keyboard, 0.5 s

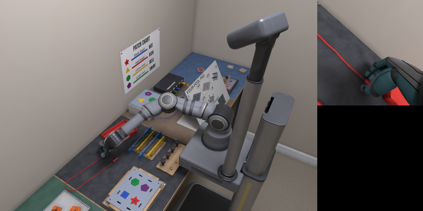R -300 1081 879, 0 100 0, -71 0 70, 21, tips 12 23 105, 20 56 105, 5 56 105. Base. Camera 1093, 0 64 77, 100 1 0

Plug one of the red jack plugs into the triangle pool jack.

> x15 thumb 1 8 0 index 0 -9 0 middle 0 -8 0
